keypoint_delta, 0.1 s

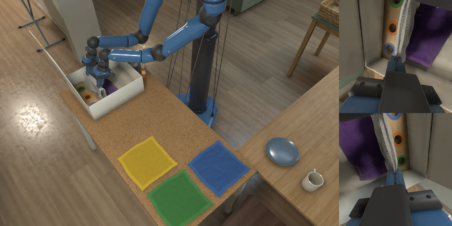R -560 1252 1257, -32 91 -26, -71 -41 -57, 7. L -470 1251 1145, -32 91 -26, 71 41 57, 7. Base. Camera 1408, -2 81 59, 100 2 0

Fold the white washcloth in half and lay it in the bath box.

R505512504497499498504503503 L505512505497499496504503501 B500500500
